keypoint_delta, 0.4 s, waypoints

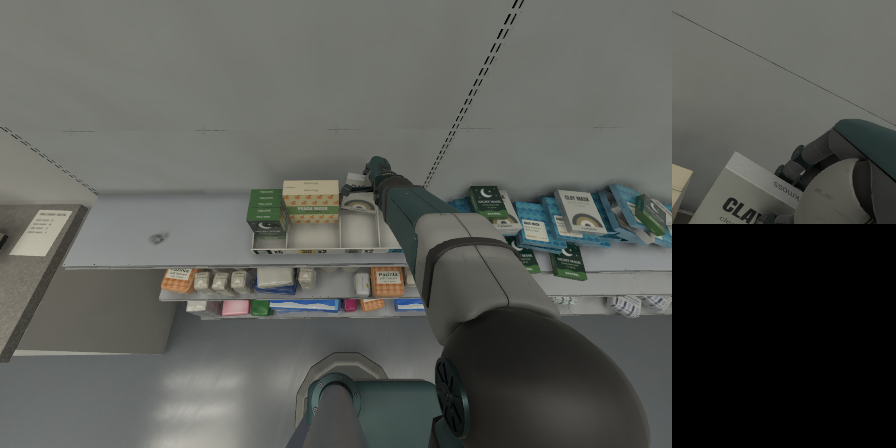R 83 570 431, -21 95 24, 26 -19 95, 16, tips 16 33 124, 23 63 126, 3 65 125. Base. Head 90 62. Camera 890, 0 88 47, 100 0 0

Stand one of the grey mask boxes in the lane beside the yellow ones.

R507520497503495523496499494t503524490i498484494m500493497 B500500500 E499500
